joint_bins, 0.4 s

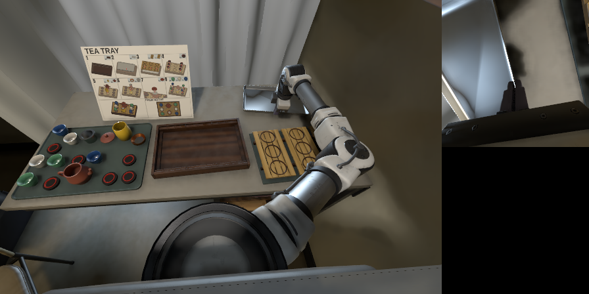R joints 63 81 -88 69 -102 77 -75, 842 -306 22, 20 -3 -98, -97 16 -21, 3. Torso joints 624. Base. Camera 242 -5 605, 58 -4 -82, -6 -100 0

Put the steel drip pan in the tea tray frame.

129 131 130 131 130 131 129 0 128 128 128 128
